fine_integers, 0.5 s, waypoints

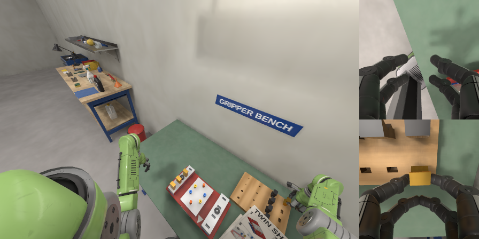R 539 -524 79, 0 0 -100, 90 -43 0, 23, tips 19 -18 146, 18 21 146, -18 4 141, -18 -5 141. L 377 366 209, 0 0 -100, 71 -71 0, 33, tips 18 24 147, 18 -25 147, -18 -25 147, -18 25 146. Base. Camera 115 26 904, 72 25 -64, 33 -94 0
53928,-52443,7929,26588,16725,-47,2306,1894,-1765,14585,1842,2141,14614,-1842,442,14138,-1842,-516,14139,37680,36607,20903,28995,12046,-23,3288,1826,2405,14694,1842,-2483,14651,-1842,-2460,14672,-1842,2465,14644,0,0,0

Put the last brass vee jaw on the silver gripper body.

53905,-48968,15163,26182,17310,-28,813,1878,1284,12930,1842,-2230,12035,-1842,-2365,12216,-1842,2238,12351,37650,36627,20901,28982,12040,-31,3222,1826,2468,14650,1842,-2458,14660,-1842,-2379,14686,-1842,2474,14639,-7,0,1
